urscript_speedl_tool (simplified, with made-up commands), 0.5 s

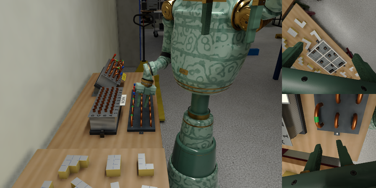R -7 581 1072, -24 96 -14, 94 26 22, 33. L 194 90 507, 0 100 0, 54 0 -84, 110. Base. Camera 727, -1 43 90, 100 2 0

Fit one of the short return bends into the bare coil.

right: speedl(in_tool([0.035, 0.044, 0.125, -0.41, 0.18, 0.40]), a=5)
right: rq_move(192)
left: speedl(in_tool([0.000, 0.000, 0.000, 0.00, 0.00, 0.00]), a=5)
left: rq_move(0)
set_base([0.000, 0.000, 0.000])
